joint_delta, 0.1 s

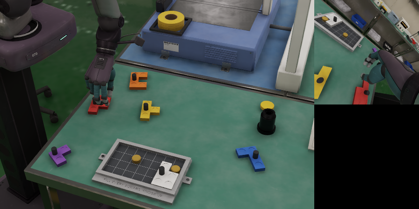R joints -20 41 15 130 110 -49 -8, 346 59 94, 1 0 -100, 28 -96 0, 26, tips 15 26 124, 24 67 125, 6 67 125, -10 40 66, -21 39 60. Torso joints 763. Base. Camera 1142 -744 980, -46 62 -63, 81 59 -2

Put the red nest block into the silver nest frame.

R451526545516601477608499t500499500i500500500m500500500r500500500l500500500 B500500500
